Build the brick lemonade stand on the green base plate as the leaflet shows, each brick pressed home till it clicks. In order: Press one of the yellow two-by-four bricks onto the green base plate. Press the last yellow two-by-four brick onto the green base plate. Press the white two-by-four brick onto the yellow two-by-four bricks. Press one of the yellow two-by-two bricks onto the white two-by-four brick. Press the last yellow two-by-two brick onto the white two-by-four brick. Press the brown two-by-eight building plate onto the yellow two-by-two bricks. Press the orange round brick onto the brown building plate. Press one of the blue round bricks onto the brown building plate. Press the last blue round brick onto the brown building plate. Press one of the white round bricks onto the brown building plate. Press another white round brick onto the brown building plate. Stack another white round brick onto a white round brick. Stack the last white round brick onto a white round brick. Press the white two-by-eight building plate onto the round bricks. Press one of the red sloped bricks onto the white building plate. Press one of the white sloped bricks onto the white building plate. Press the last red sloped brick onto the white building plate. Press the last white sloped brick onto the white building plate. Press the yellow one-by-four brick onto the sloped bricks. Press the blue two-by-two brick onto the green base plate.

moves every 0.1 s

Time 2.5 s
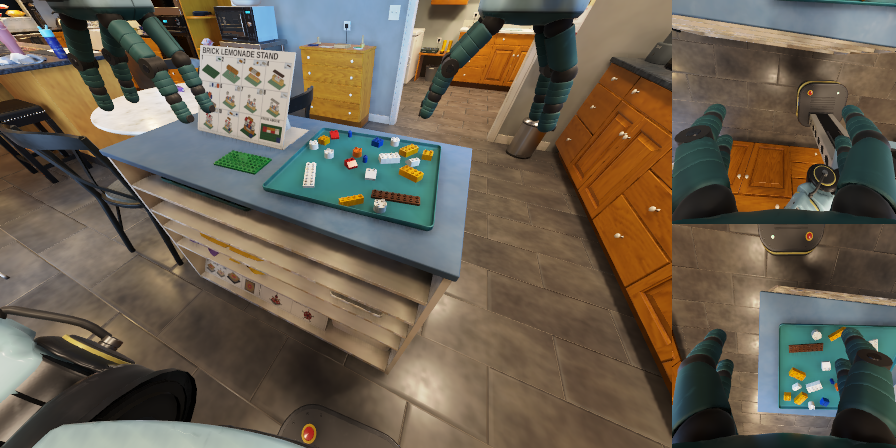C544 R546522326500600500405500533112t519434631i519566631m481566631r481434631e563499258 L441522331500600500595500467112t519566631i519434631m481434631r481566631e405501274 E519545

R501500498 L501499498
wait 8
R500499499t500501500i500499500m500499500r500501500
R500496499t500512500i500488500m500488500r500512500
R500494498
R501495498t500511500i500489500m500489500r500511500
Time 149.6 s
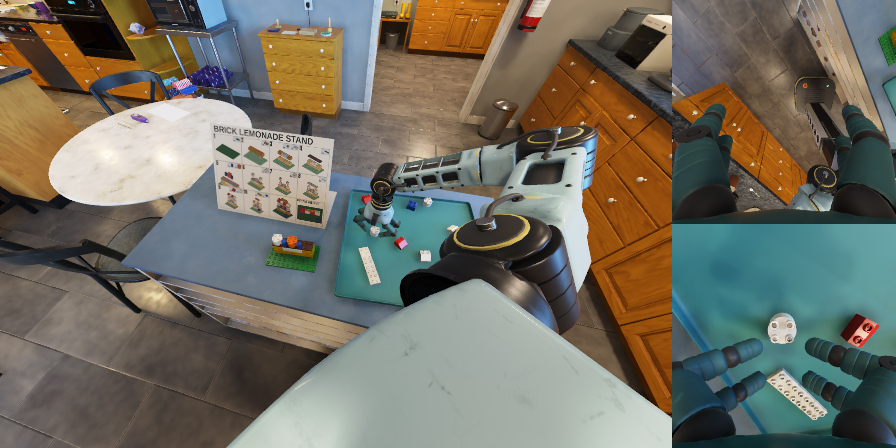C552 R533650361500600500590500456034t519475609i519525610m481525610r481475610e588555326 L383520232500600500575500566112t519566631i519434631m481434631r481566631e415499171 E459552

hold
R499503499t500501499i500498499m500498499r500502499
R499507499500500501500t500503499i500495498m500495498r500505498
R499512499t500501499i500498499m500498499r500502499
R499515499t500504499i500495498m500495498r500505498
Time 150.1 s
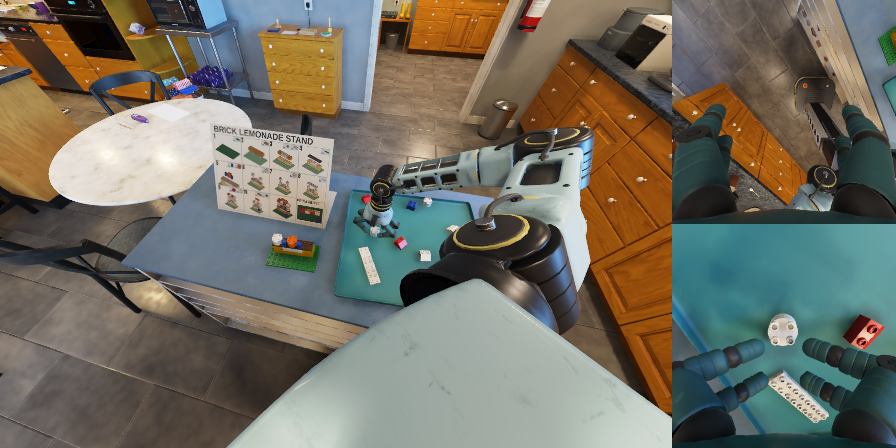C552 R532652361500600500590500456030t519477609i519523609m481522608r481478608e587556326 L383520232500600500575500566112t519566631i519434631m481434631r481566631e415499171 E459552

R500515499t500500501i500501501m500501501r500499501
R500512499t500500501i500501501
R501508499
hold
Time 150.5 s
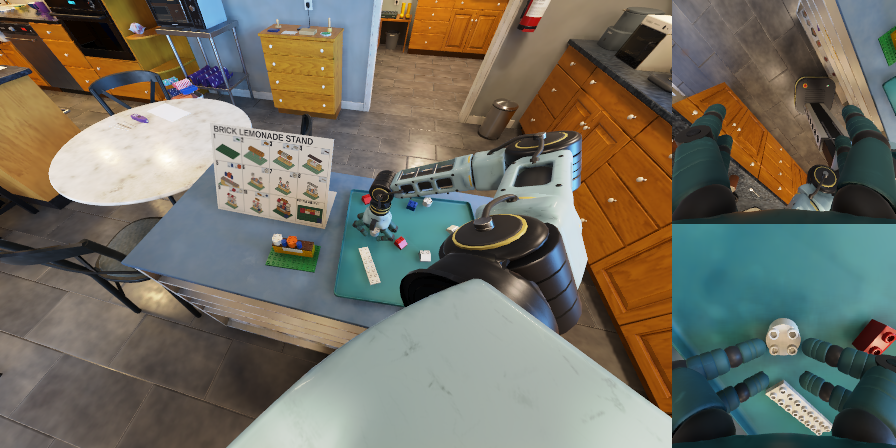C552 R532657361500600500590500456029t519477609i519523609m481523609r481477609e586558327 L383520232500600500575500566112t519566631i519434631m481434631r481566631e415499171 E459552

R500501499
hold
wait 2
Rt500505500i500495500m500495500r500505500
R500500499
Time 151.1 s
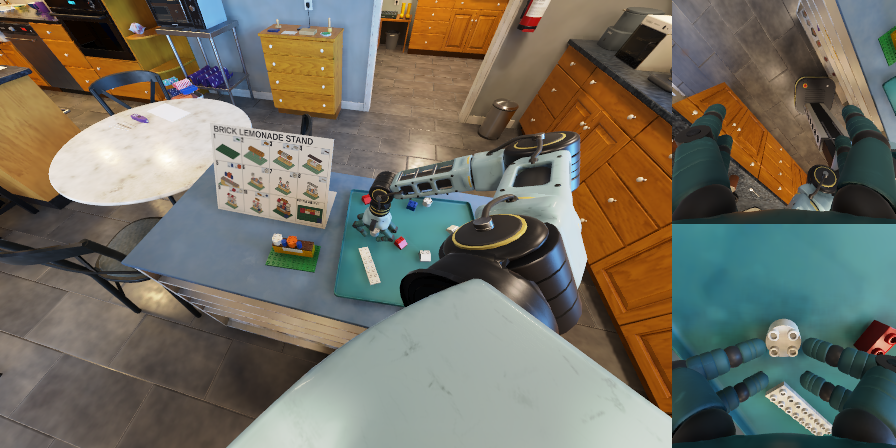C552 R532657361499600500590500456029t519478609i519523609m481522609r481478609e586559327 L383520232500600500575500566112t519566631i519434631m481434631r481566631e415499171 E459552

Rt500505500i500495500m500495500r500505500
Rt500505500i500495500m500495500r500505500
Rt500505500i500495500m500495500r500505500
Rt500501499i500499499m500499499r500501499
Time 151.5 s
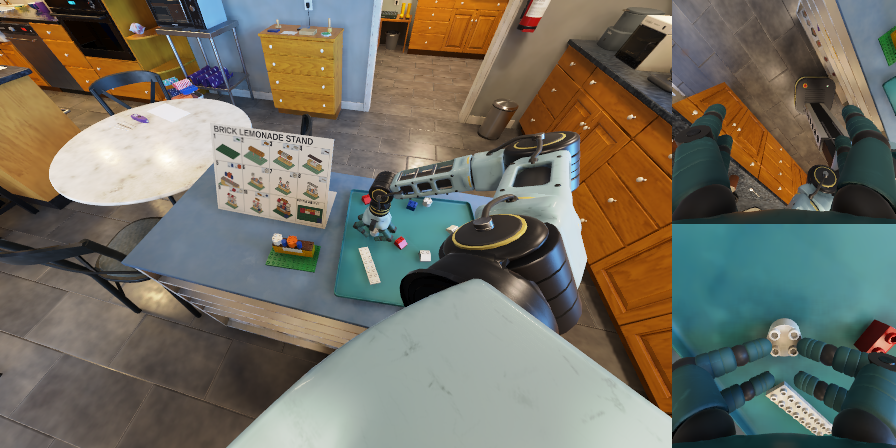C552 R532657361499600500590501456020t519483610i519518610m481516609r481484609e586559327 L383520232500600500575500566112t519566631i519434631m481434631r481566631e415499171 E459552

R501501499t500503497i500495496m500497497r500503497
Rt500505496i500492495m500495496r500505496
Rt500506496i500491495m500494496r500506496
Rm500495497r500505497
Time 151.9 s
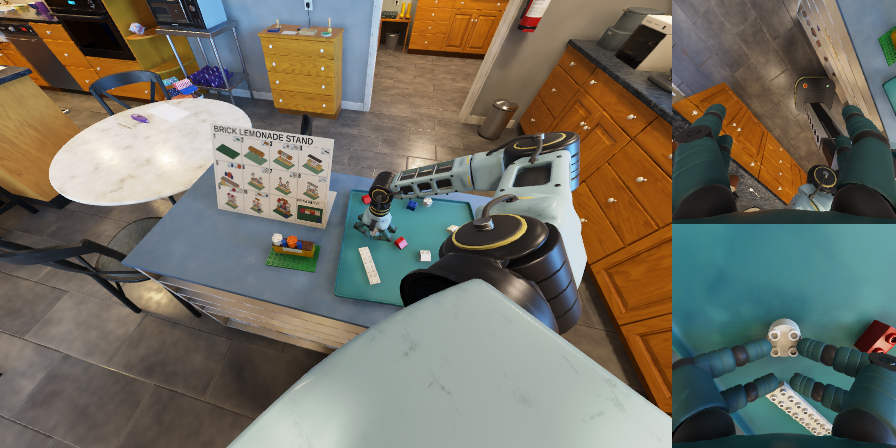C552 R532657361500600500590500456020t519482609i519518609m481512606r481488606e586559327 L383520232500600500575500566112t519566631i519434631m481434631r481566631e415499171 E459552

Ri500490495
Rr500501500
R500494499500498500500
R497483498500494500500
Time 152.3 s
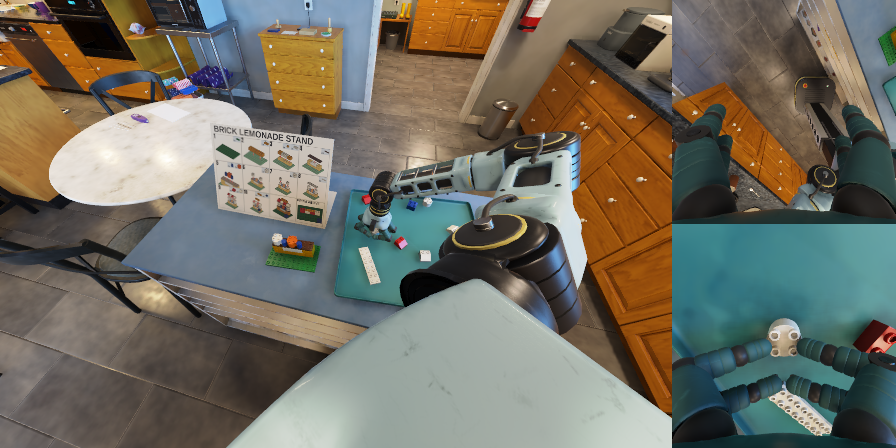C552 R532657361500600500590500457020t519482609i519518609m481509604r481490605e586558327 L383520232500600500575500566112t519566631i519434631m481434631r481566631e415499171 E459552

R489474496500484500500
R478471492500472500500
R468473488500461500500
R460475485500455500500
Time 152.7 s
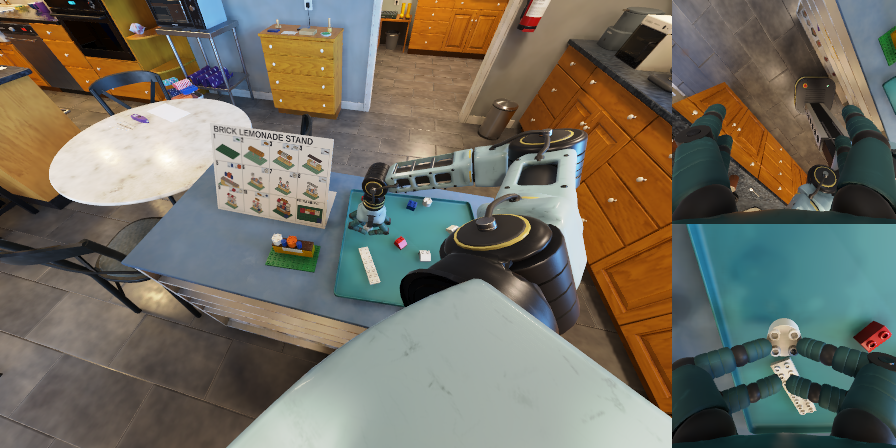C552 R525648358500600500599500488020t519482609i519518610m481509604r481490605e586557327 L383520232500600500575500566112t519566631i519434631m481434631r481566631e415499171 E459552

R456476484500453500500
R454478484500453500500
R453479484500453500500e475510516
R452480483500453500500e471510517
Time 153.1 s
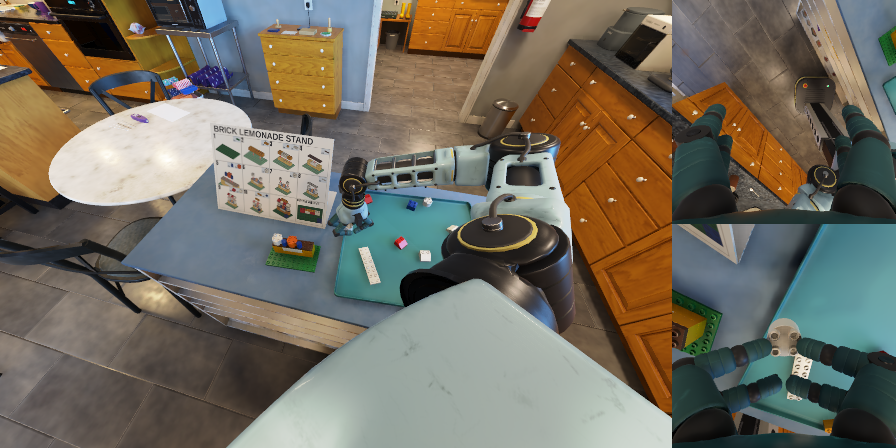C552 R510641353500600500592500540020t519482609i519518610m481509604r481490605e580561331 L383520232500600500575500566112t519566631i519434631m481434631r481566631e415499171 E459552

R452481483500452500500e467512517
R452484482500452500500
R454488483500452500500
R456492484500453500500
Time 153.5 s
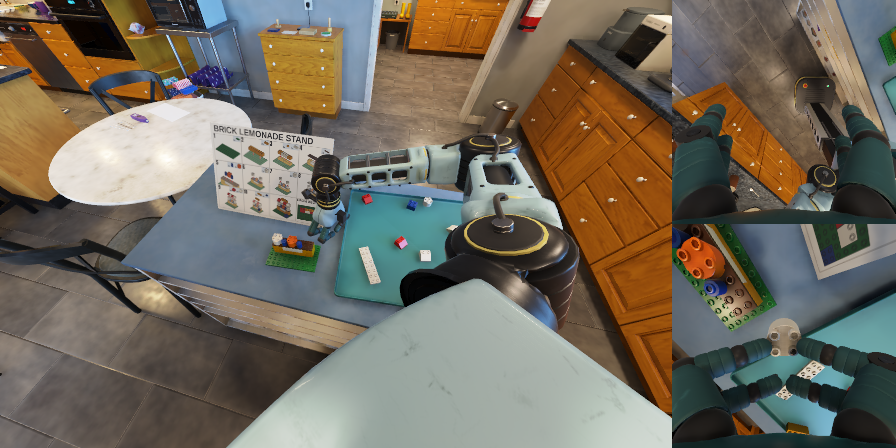C552 R494636348500600500557500582020t519482609i519518610m481509604r481490605e569565336 L383520232500600500575500566112t519566631i519434631m481434631r481566631e415499171 E459552

R462499486500456500500
R469508489500462501500
R479511492500472501500
R489509495500484501500
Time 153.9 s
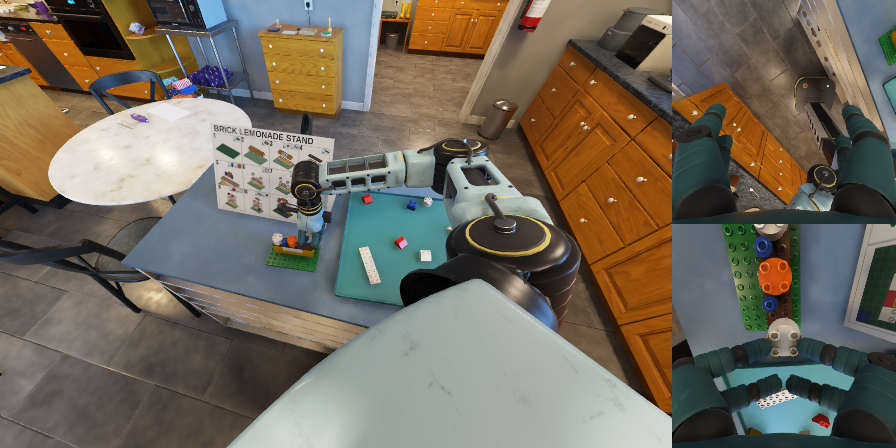C552 R484638345500600500520500598020t519482609i519518610m481509604r481490605e560568339 L384520232500600500575500566112t519566631i519434631m481434631r481566631e415499171 E459552

hold
hold
hold
hold
R502502499501500499500
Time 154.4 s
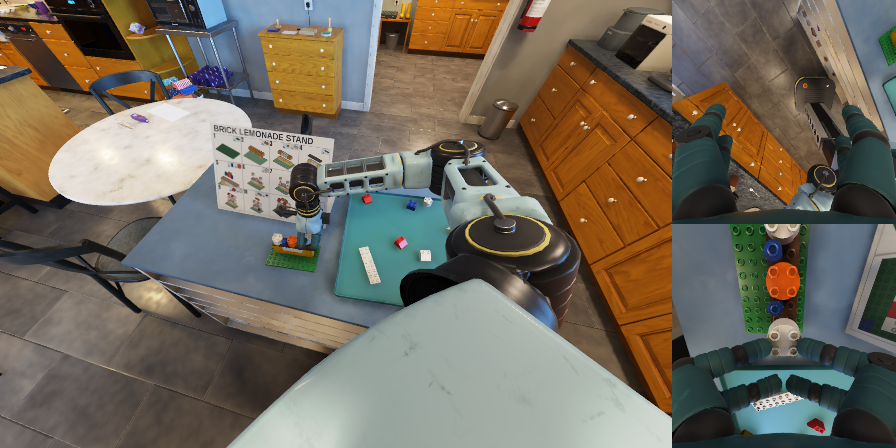C552 R483638344500600500516500599020t519482609i519518610m481509604r481490605e558569339 L384520232500600500575500566112t519566631i519434631m481434631r481566631e415499171 E459552

R502505499
R502509499501500498500t500506497i500490493m500500501
R502511499
R502511499
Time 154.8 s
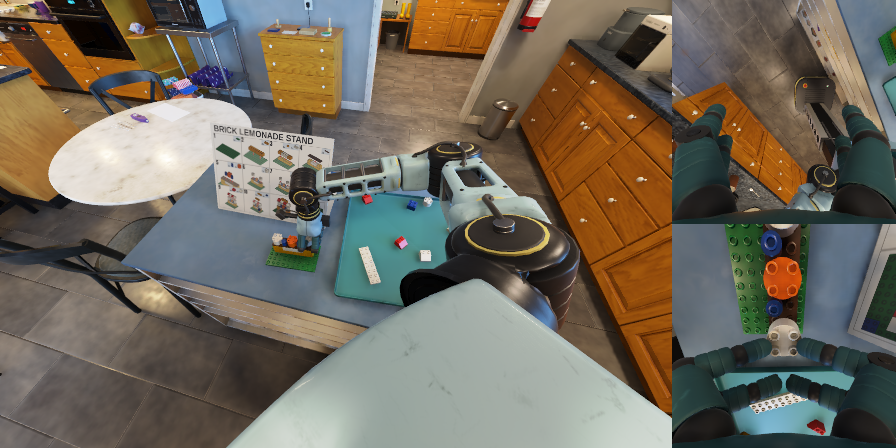C552 R484641344502600501516499599020t519482609i519518610m481509605r481490605e558570339 L384520232500600500575500566112t519566631i519434631m481434631r481566631e415499171 E459552

R501509499501500500500
R501506499
hold
hold
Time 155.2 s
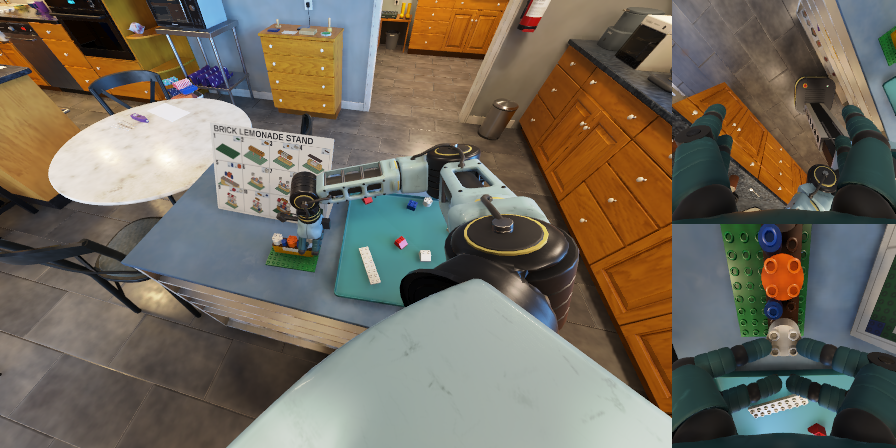C552 R484643344502600502516498599020t519482609i519518609m481509605r481490605e557571339 L384520232500600500575500566112t519566631i519434631m481434631r481566631e415499171 E459552

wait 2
R499500499
R499500499500501500500
R499501499
hold
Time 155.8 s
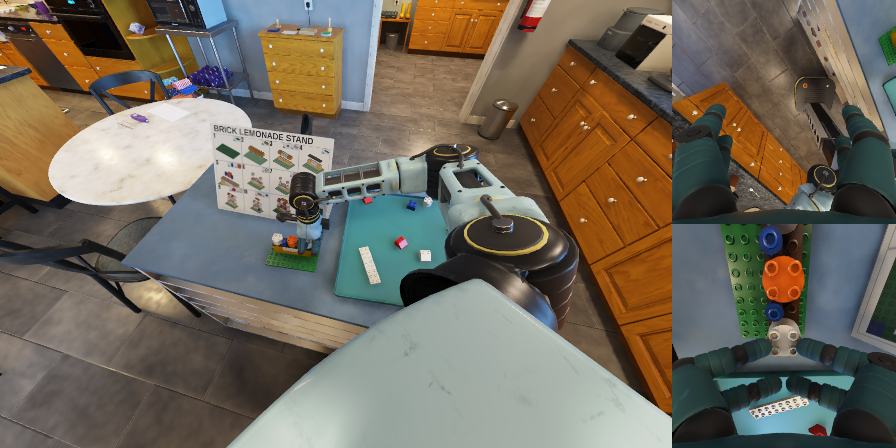C552 R484644344502600502517498599020t519482609i519518609m481509605r481490605e557571339 L384520232500600500575500566112t519566631i519434631m481434631r481566631e415499171 E459552

R500502499
R500503499
R501505499
R501506499
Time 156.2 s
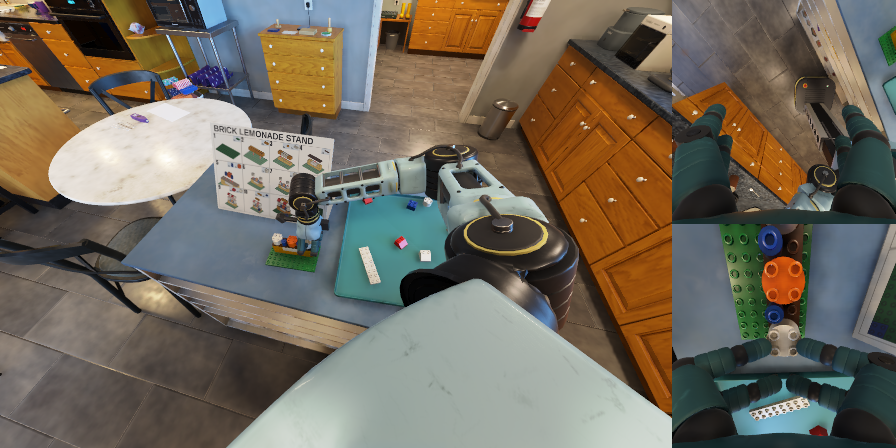C552 R483644344502600502517498599020t519482609i519518609m481509605r481490605e557571339 L384520232500600500575500566112t519566631i519434631m481434631r481566631e415499171 E459552

R501508499
R501510500
R501509500
hold
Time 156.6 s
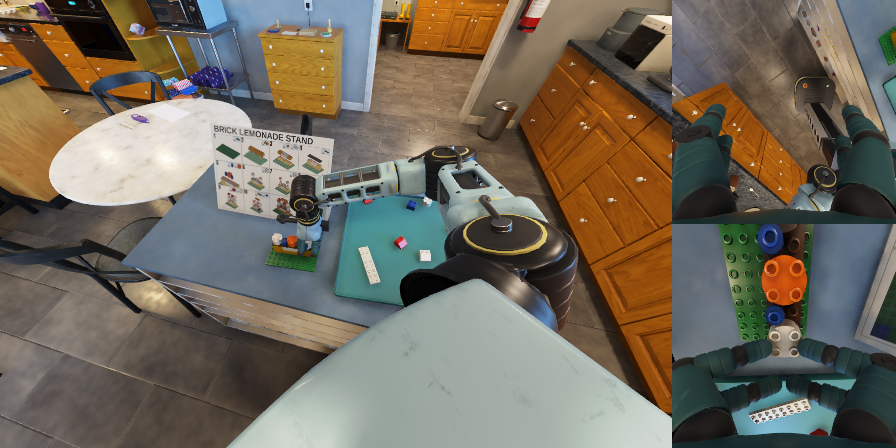C552 R483646345501600502517498599020t519483608i519519608m481509605r481490605e556572339 L383520232500600500575500566112t519566631i519434631m481434631r481566631e415499172 E459552

hold
hold
R501503500t500502500i500494498
R501500500t500500501i500500501
R501498500t500498500i500502500m500502500r500498500
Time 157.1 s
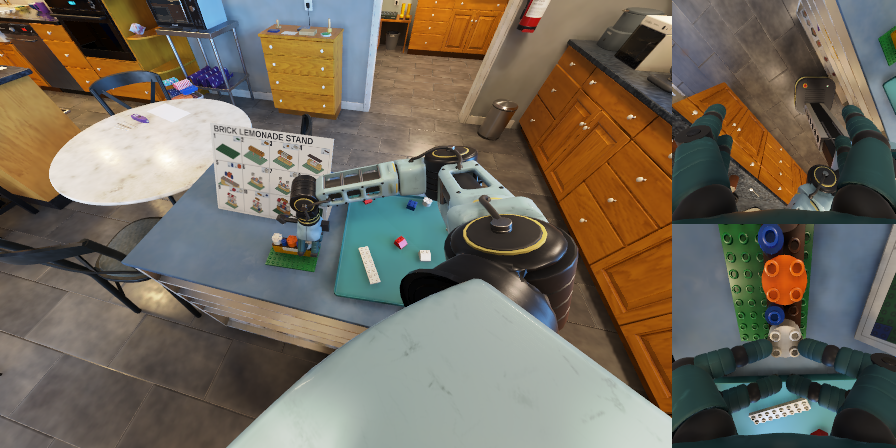C552 R483645344501600502517498599020t519483608i519519608m481509605r481490605e557572339 L383520232500600500575500566112t519566631i519434631m481434631r481566631e415499172 E459552

R501497500t500495500i500504500m500505500r500495500
R501495500t500492501i500508502m500513502r500488502
R502493500i500505501m500513503r500487503
R508488502499503501500m500511504r500489504
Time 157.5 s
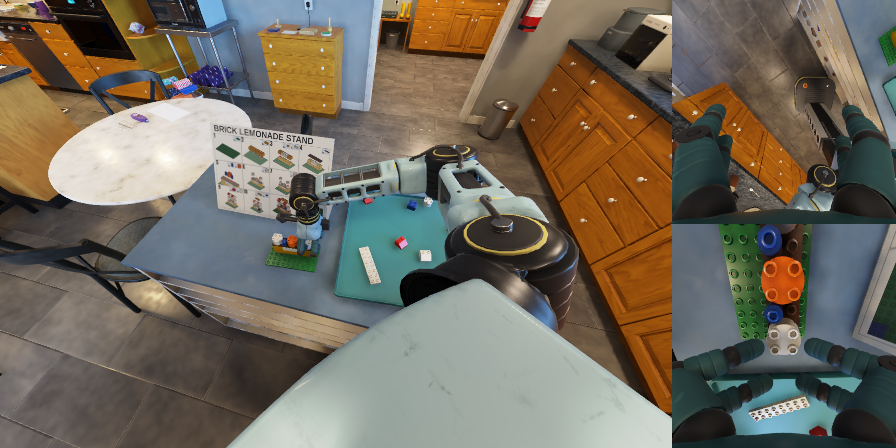C552 R484644344502600502517498599033t519476609i519525610m481520607r481480607e557571339 L384520232500600500575500566112t519566631i519434631m481434631r481566631e415499171 E459552

R516485506499508502500
R531485514499515502500t500499501
R546488522499520501500m500502501r500498501
R559492528499524500500
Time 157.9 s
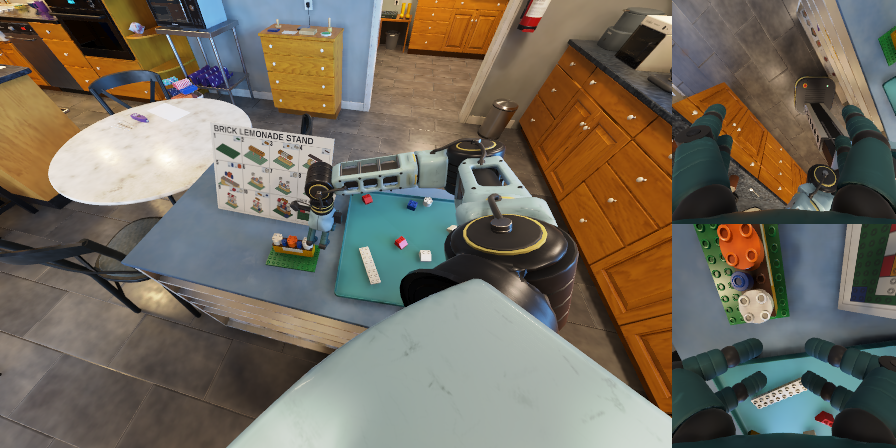C552 R494640349500600500533500594034t519475610i519525610m481525610r481475609e566567337 L384520232500600500575500566112t519566631i519434631m481434631r481566631e415499171 E459552

R566494531500525500500
R570496532500526500500
R570497533500525500500
R570498533500524500500
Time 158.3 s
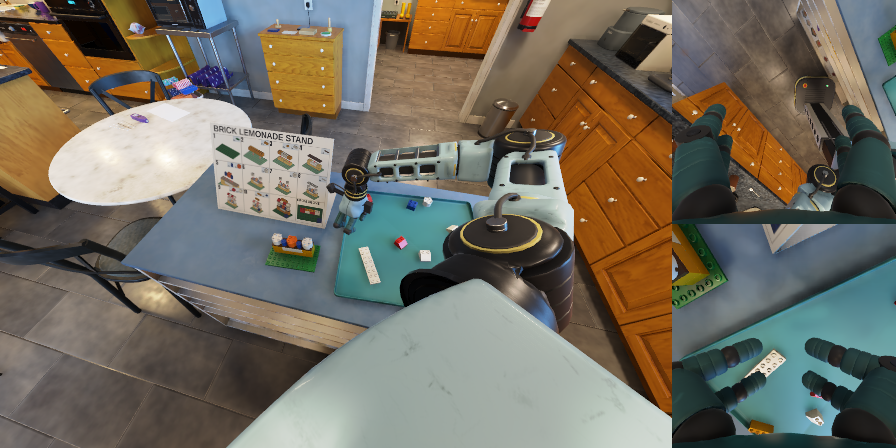C552 R516638360499600500559500581035t519474610i519525610m481525610r481475609e581559331 L383520232500600500575500566112t519566631i519434631m481434631r481566631e415499171 E459552

R570499533500524499500
R570500533500524499500
R570501533500524499500
R570502533501523499500
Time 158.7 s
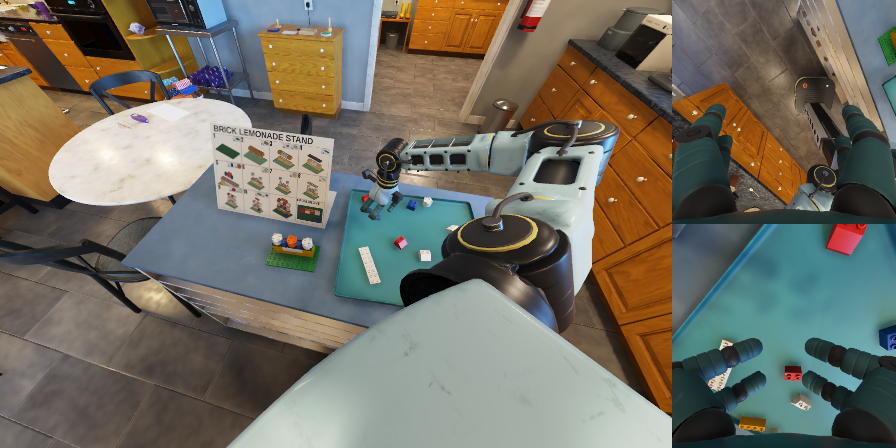C552 R539639371500600499578501562035t519474610i519525610m481525610r481475609e589552324 L383520232500600500575500566112t519566631i519434631m481434631r481566631e415499171 E459552

R570503532501523500500
R570505533501524500500
R570506532501524500500
R570508533501525499500
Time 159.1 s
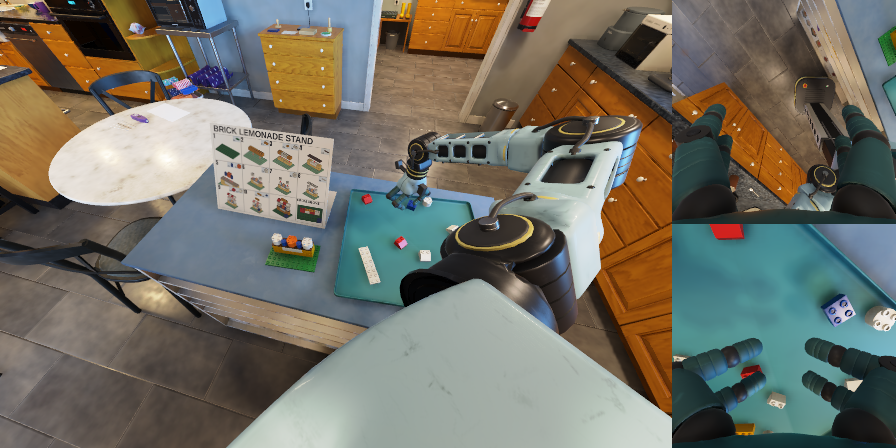C552 R561641382499600500592501539035t519474610i519525610m481525610r481475609e592549322 L383520232500600500575500566112t519566631i519434631m481434631r481566631e415499171 E459552

R569510532500525499500
R564514530500525499500
R557517526501524499500
R544520519501519499500
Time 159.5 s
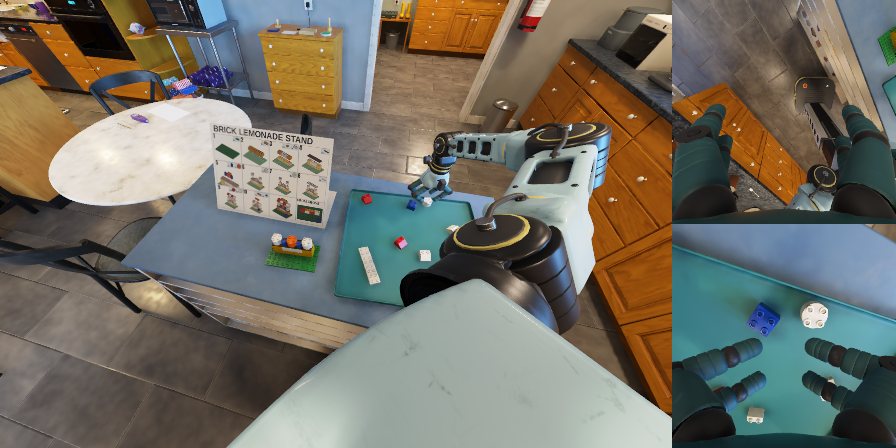C552 R582645392499600499599501512035t519474610i519525610m481525610r481475609e589553324 L383520232500600500575500566112t519566631i519434631m481434631r481566631e415499171 E459552

R530520513501514499500
R516515506501508499500
hold
R501503500
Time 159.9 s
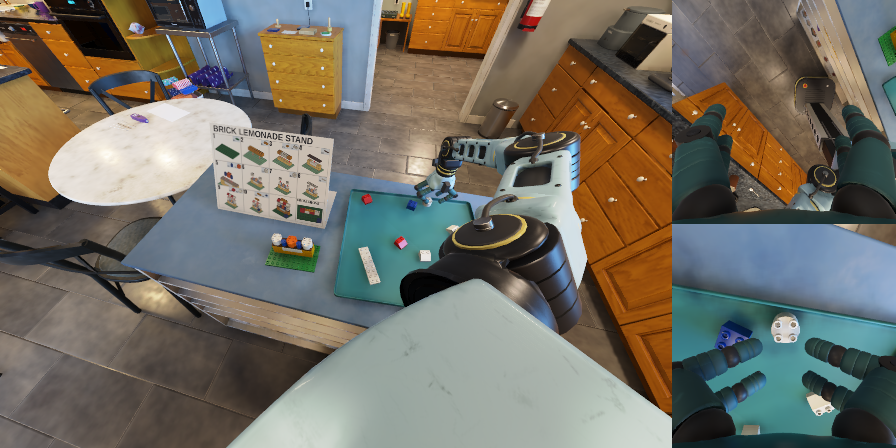C552 R588650394499600500600501502035t519474610i519525610m481525610r481475609e585559327 L383520232500600500575500566112t519566631i519434631m481434631r481566631e415499171 E459552

hold
hold
hold
R500503498t500501499i500498499m500498499r500502499
R501507498500499500500t500503499i500495498m500495498r500505498
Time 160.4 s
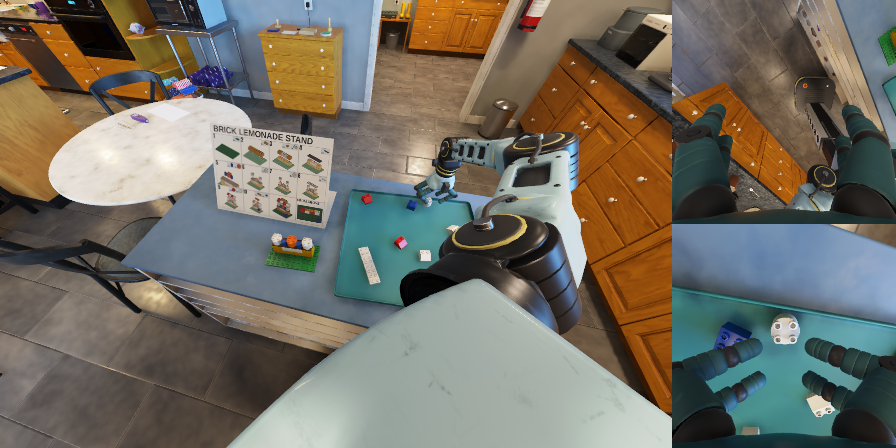C552 R588651395500600500600500502034t519475610i519525609m481525610r481475609e585559327 L383520232500600500575500566112t519566631i519434631m481434631r481566631e415499171 E459552

R501511498t500501499i500498499m500498499r500502499
R501514498t500504499i500495498m500495498r500505498
R501514499t500501500i500501501m500501501r500499501
R500512499
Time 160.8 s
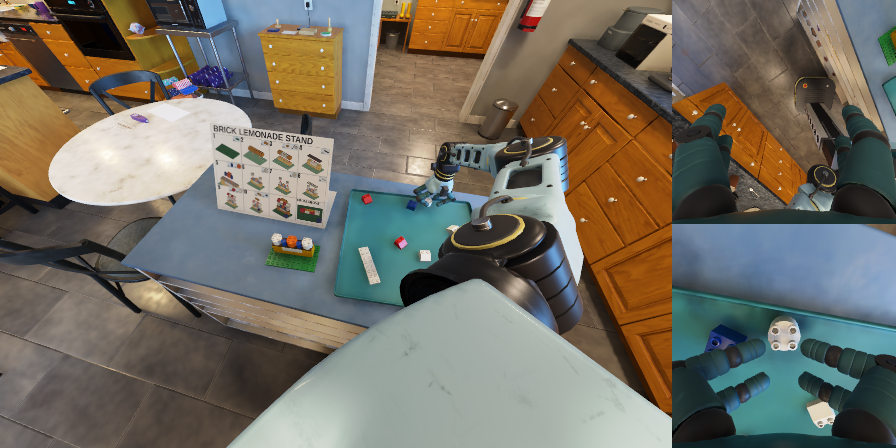C552 R588655394500600500600500503027t519478609i519521608m481521608r481479608e583562328 L383520232500600500575500566112t519566631i519434631m481434631r481566631e415499171 E459552

R500507499m500502501
hold
hold
hold
hold
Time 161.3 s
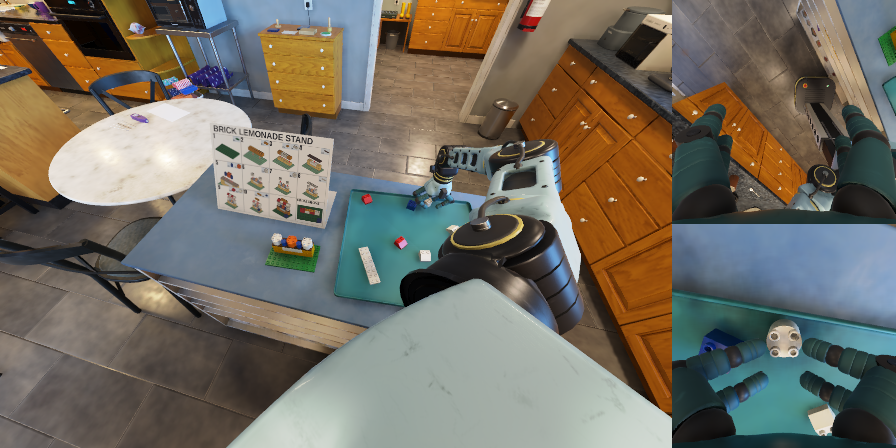C552 R588657394500600500600500503029t519477609i519523609m481523609r481477609e582563329 L383520232500600500575500566112t519566631i519434631m481434631r481566631e415499171 E459552

hold
hold
R499499498
hold
hold
R500499499
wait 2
Rt500505500i500495500m500495500r500505500
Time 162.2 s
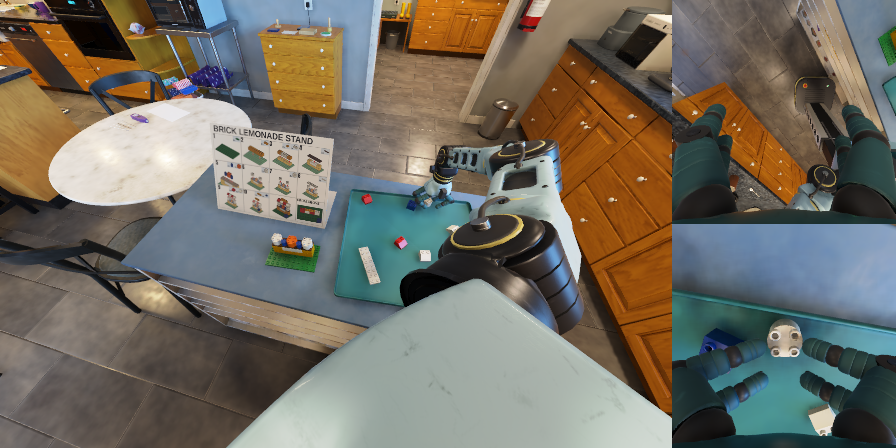C552 R588657394500600500600500503029t519477609i519523609m481523609r481477609e582563328 L383520232500600500575500566112t519566631i519434631m481434631r481566631e415499171 E459552

R500500499
Rt500505500i500495500m500495500r500505500
Rt500505500i500495500m500495500r500505500
Rt500505500i500495500m500495500r500505500
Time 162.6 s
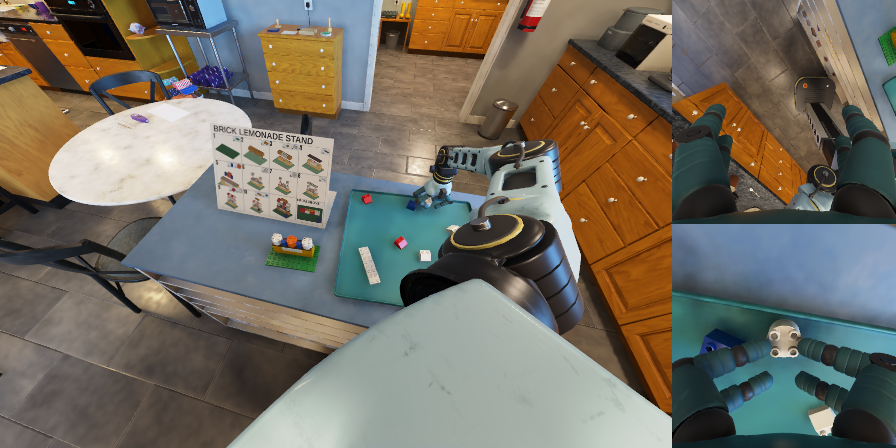C552 R588657395500600500600500503020t519482609i519519609m481518609r481482609e582563329 L383520232500600500575500566112t519566631i519434631m481434631r481566631e415499171 E459552

Rt500501500i500497500m500498500r500502500
Rt500502498i500496497m500498498r500502498
Rt500504496i500493495m500496496r500504496
Rt500506496i500491494m500494495r500506495
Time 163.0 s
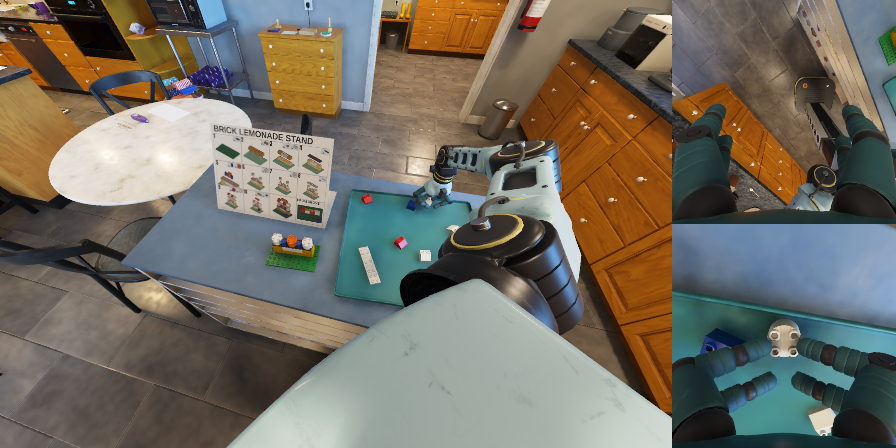C552 R588657395500600500600500503020t519482609i519518609m481514608r481486608e582563329 L383520232500600500575500566112t519566631i519434631m481434631r481566631e415499171 E459552

hold
Rm500496498r500504498
Rm500498500r500502500
R499493498500499500500
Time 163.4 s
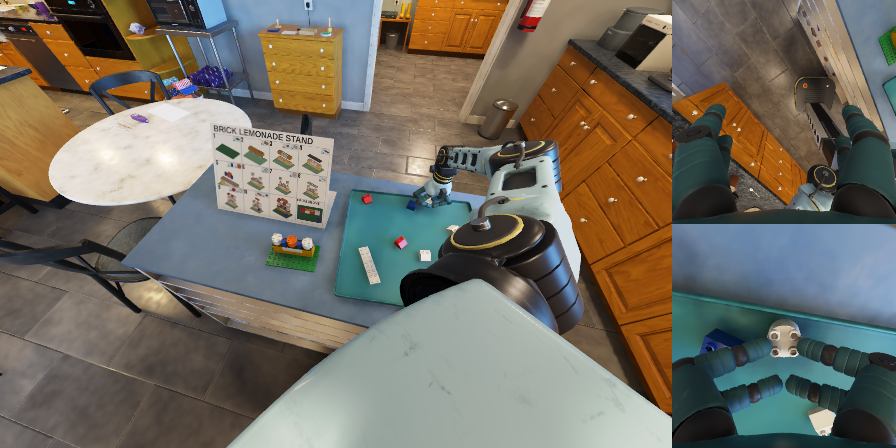C552 R588657395500600500600500503020t519482609i519518609m481509604r481491604e582563329 L383520232500600500575500566112t519566631i519434631m481434631r481566631e415499171 E459552

R497481497
R485470493500494500500
R466466486500487500500
R447468479500480500500
